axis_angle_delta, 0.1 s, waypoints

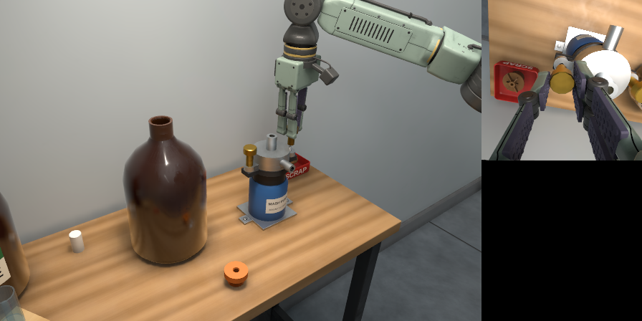R 762 118 207, 0 0 -100, -49 87 0, 26. Base. Camera 50 493 584, 81 -30 -51, -33 -94 3

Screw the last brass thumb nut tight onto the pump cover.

position: -0.1 -0.1 -1.1; rotation: -0.78 0.17 -0.60 0.3; gripper: 0.0
base: 0.0 0.0 0.0
